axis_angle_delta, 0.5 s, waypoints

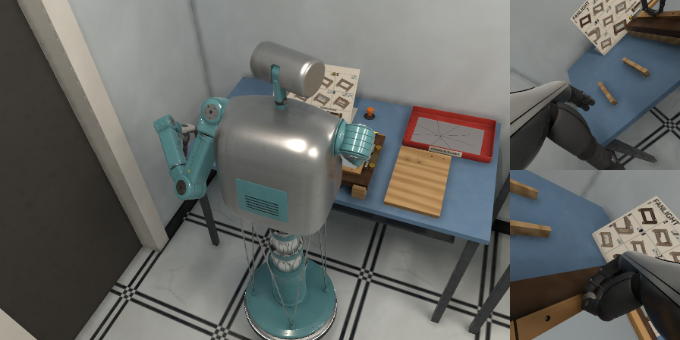R 447 110 97, 0 0 -100, 83 56 0, 7, tips 16 36 124, 24 58 125, 6 58 125. L 151 490 195, 0 0 -100, -100 0 0, 96, tips 15 12 123, 21 -106 124, 4 -106 125. Base. Camera -910 -423 1401, 60 35 -72, 41 -91 -9

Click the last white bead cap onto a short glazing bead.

right position: 0.0 0.0 0.0; rotation: -0.30 0.95 0.02 0.1; gripper: 2.8; thumb: -0.1 -1.2 0.0; index: 0.0 1.1 0.0; middle: 0.0 1.3 0.0
left position: 0.0 0.0 0.0
base: 0.0 0.0 0.0
